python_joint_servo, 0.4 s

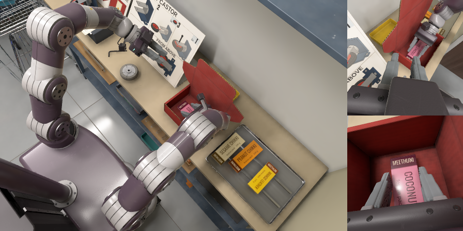R joints 1 51 19 78 -117 -51 -137, 530 -41 30, 5 69 -72, 100 -6 0, 51. L joints 16 26 -1 107 -112 -60 57, 521 131 268, 36 -74 -57, -90 -44 0, 26. Torso joints 708. Base. Camera 104 -296 1073, 31 25 -92, 71 -71 5
right.servo_j([0.015, 0.890, 0.330, 1.362, -2.039, -0.890, -2.397])
right.gripper.move(0.051)
left.servo_j([0.273, 0.452, -0.010, 1.866, -1.949, -1.054, 0.988])
left.gripper.move(0.026)
torso.move(0.708)
base.move(0.000, 0.000, 0.000)

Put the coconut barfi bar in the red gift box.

right.servo_j([0.015, 0.903, 0.332, 1.353, -2.036, -0.887, -2.402])
right.gripper.move(0.062)
left.servo_j([0.273, 0.453, -0.010, 1.865, -1.950, -1.054, 0.989])
